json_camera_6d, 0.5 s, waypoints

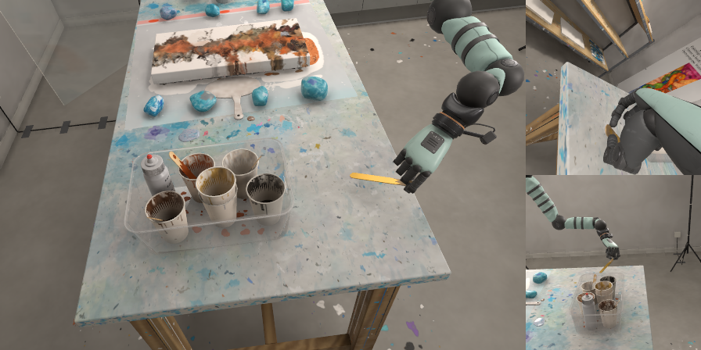R 319 18 886, -28 57 77, -58 54 -61, 5, tips 15 31 108, 22 58 110, 5 44 65, -12 41 58, -27 39 53. Base. Camera 1637, -6 -66 -75
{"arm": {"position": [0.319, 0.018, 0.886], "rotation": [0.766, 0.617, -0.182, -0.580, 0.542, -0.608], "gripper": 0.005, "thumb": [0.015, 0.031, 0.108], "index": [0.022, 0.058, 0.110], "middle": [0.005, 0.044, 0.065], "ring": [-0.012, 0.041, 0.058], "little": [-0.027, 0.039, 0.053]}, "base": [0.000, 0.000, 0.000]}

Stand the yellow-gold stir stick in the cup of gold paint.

{"arm": {"position": [0.308, 0.012, 0.874], "rotation": [0.756, 0.614, -0.229, -0.606, 0.521, -0.601], "gripper": 0.000, "thumb": [0.016, 0.036, 0.106], "index": [0.022, 0.053, 0.107], "middle": [0.005, 0.044, 0.065], "ring": [-0.012, 0.042, 0.057], "little": [-0.027, 0.039, 0.053]}, "base": [0.000, 0.000, 0.000]}
